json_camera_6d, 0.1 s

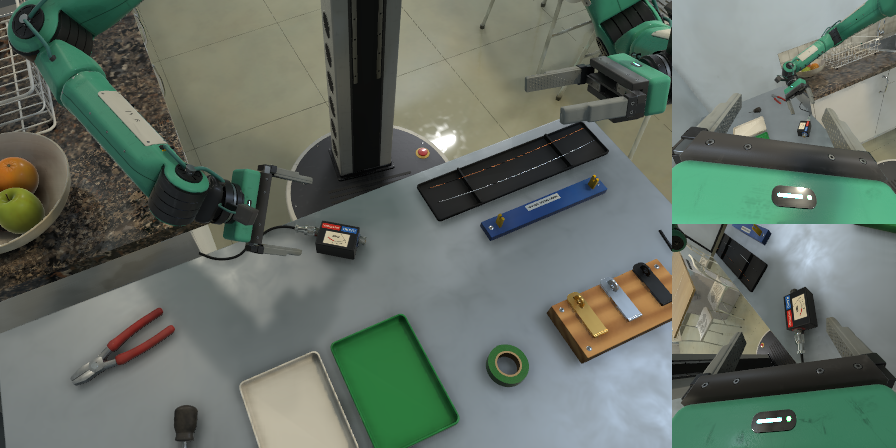R -63 -14 911, 79 14 60, -15 99 -4, 110. L 279 -164 704, -99 17 3, -6 -53 85, 110. Camera 1740, -4 -53 -85
{"right": {"position": [-0.063, -0.014, 0.911], "rotation": [0.597, 0.061, -0.800, -0.148, 0.988, -0.035], "gripper": 0.110}, "left": {"position": [0.279, -0.164, 0.704], "rotation": [-0.158, -0.831, -0.533, -0.063, -0.530, 0.846], "gripper": 0.110}}

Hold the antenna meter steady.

{"right": {"position": [-0.076, -0.009, 0.922], "rotation": [0.638, 0.089, -0.765, -0.169, 0.985, -0.026], "gripper": 0.110}, "left": {"position": [0.279, -0.164, 0.704], "rotation": [-0.157, -0.832, -0.532, -0.063, -0.529, 0.846], "gripper": 0.110}}
